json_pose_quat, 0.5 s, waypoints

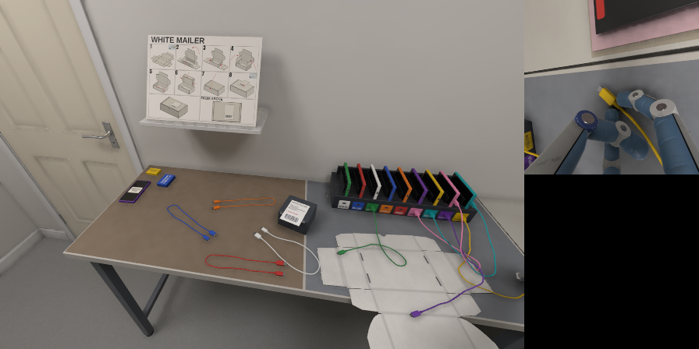R 556 -610 19, 44 -36 -82, -64 51 -57, 23, tips 0 28 99, 13 8 146, -13 8 147. Base. Camera 25 166 721, 79 13 -60, 17 -99 0
{"arm": {"position": [0.556, -0.610, 0.019], "rotation": [0.127, -0.414, 0.861, -0.268], "gripper": 0.023, "thumb": [0.000, 0.028, 0.099], "index": [0.013, 0.008, 0.146], "middle": [-0.013, 0.008, 0.147]}, "base": [0.000, 0.000, 0.000]}

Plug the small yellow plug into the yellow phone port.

{"arm": {"position": [0.556, -0.610, 0.016], "rotation": [0.127, -0.415, 0.860, -0.268], "gripper": 0.007, "thumb": [0.000, 0.028, 0.102], "index": [0.003, 0.001, 0.141], "middle": [-0.001, 0.001, 0.141]}}
